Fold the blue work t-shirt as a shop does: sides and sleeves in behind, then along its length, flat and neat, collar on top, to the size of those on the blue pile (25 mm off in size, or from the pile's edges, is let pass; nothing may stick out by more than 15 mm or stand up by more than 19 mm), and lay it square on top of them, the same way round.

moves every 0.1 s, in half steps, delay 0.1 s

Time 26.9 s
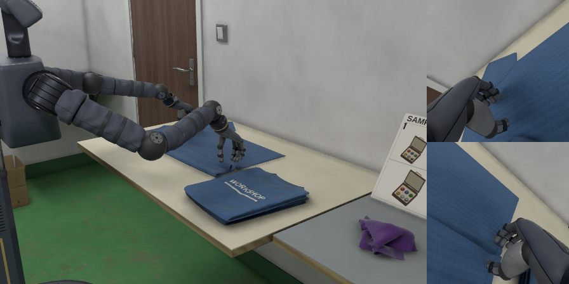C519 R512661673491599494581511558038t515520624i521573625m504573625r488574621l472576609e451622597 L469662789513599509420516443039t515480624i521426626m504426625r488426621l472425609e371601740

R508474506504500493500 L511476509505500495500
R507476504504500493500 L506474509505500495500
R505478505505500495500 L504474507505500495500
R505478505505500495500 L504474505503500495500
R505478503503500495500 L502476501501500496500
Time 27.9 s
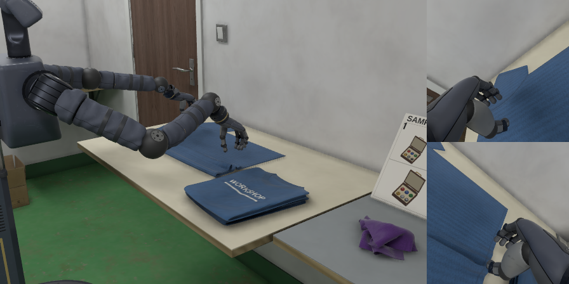C519 R515652675499600501581500558038t515520624i521573625m504573625r488574621l472576609e452620595 L472652792520597514421524444039t515480624i521426626m504426625r488426621l472425609e369597743

R480504489498500501500
R462506475497500503500
R455510465495500505500
R453516463495500505500
R456524467496500507500
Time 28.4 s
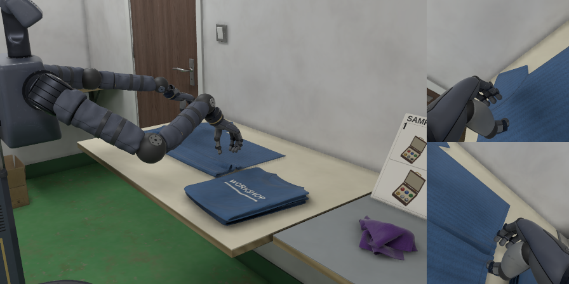C519 R507654670497600498581504558038t515520624i521573625m504573625r488574621l472576609e450623587 L472652792520597514421524444039t515480624i521426626m504426625r488426621l472425609e369597743

R459528472494500508500
R467530478494498508500
R474532480494500508500
R482532486494500508500
R488532493496500507500
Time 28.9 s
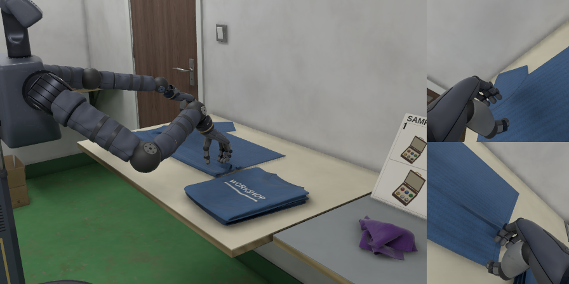C519 R497662663490599493581512558038t515520624i521573625m504573625r488574621l472576609e447626581 L472652792520597514421524444039t515480624i521426626m504426625r488426621l472425609e369597743

R493526498495500505500
R498522499497500505500
R499512498499500502500
hold
hold
